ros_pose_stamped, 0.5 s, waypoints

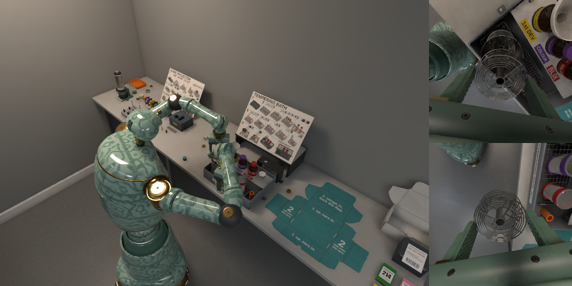R 400 -250 1032, 0 0 -100, 87 49 0, 76. L 502 -42 1025, 0 1 -100, 82 -57 -1, 78. Base. Camera -70 -935 2008, 39 65 -65, 86 -52 0
right_pose: {position: {x: 0.4000, y: -0.2495, z: 1.0320}, orientation: {x: -0.504, y: -0.863, z: 0.000, w: 0.002}}
right_gripper: {position: 0.0762}
left_pose: {position: {x: 0.5025, y: -0.0421, z: 1.0246}, orientation: {x: -0.887, y: -0.462, z: -0.001, w: 0.004}}
left_gripper: {position: 0.0776}
base: {forward: 0.0000, left: 0.0000, turn_left: 0.000}

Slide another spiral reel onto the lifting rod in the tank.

right_pose: {position: {x: 0.4000, y: -0.2494, z: 1.0322}, orientation: {x: -0.504, y: -0.863, z: 0.000, w: 0.002}}
right_gripper: {position: 0.0703}
left_pose: {position: {x: 0.5101, y: -0.0302, z: 1.0118}, orientation: {x: -0.887, y: -0.461, z: -0.001, w: 0.004}}
left_gripper: {position: 0.0697}
